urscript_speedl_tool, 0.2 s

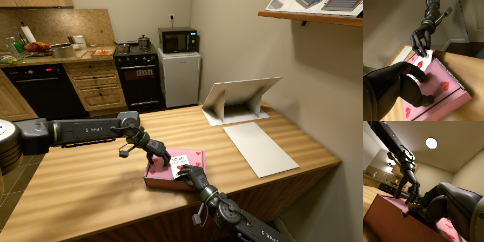R -2 504 307, -62 56 55, -15 -77 62, 0, tips 13 32 103, 20 40 104, 4 41 104, -8 34 50, -18 34 45. L -93 512 359, 1 100 0, -100 1 6, 40, tips 13 -13 104, 20 -65 105, 5 -65 105, -8 -34 56, -18 -32 50. Base. Head -4 39. Camera 1437, 0 63 78, 100 0 0

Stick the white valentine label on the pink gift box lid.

speedl(in_tool([0.004, 0.006, -0.006, 0.00, 0.00, 0.00]), a=5) # right
rq_move(255) # right
set_thumb([0.000, 0.000, 0.000]) # right
set_index([-0.001, -0.005, -0.001]) # right
set_middle([0.000, 0.000, 0.000]) # right
set_ring([0.000, 0.005, -0.007]) # right
set_little([-0.001, 0.004, -0.006]) # right
speedl(in_tool([0.000, 0.000, 0.000, 0.00, 0.00, 0.00]), a=5) # left
rq_move(119) # left
set_thumb([0.000, 0.000, 0.000]) # left
set_index([0.000, 0.000, 0.000]) # left
set_middle([0.000, 0.000, 0.000]) # left
set_ring([0.000, 0.000, 0.000]) # left
set_little([0.000, 0.000, 0.000]) # left
set_base([0.000, 0.000, 0.00])
set_head([0.00, 0.00])
